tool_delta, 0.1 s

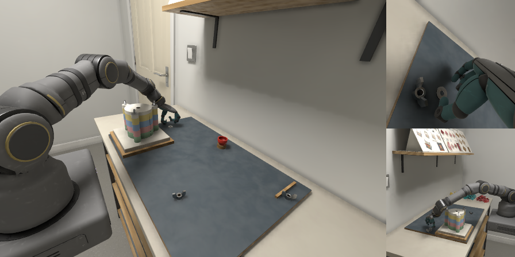R -97 380 808, 1 100 -5, 99 0 17, 22, tips 14 15 91, 14 63 92, 6 37 62. Base. Camera 409, 2 45 90, 100 -5 0

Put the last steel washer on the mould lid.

R499500511t500500500i500500500m500500500 B500500500
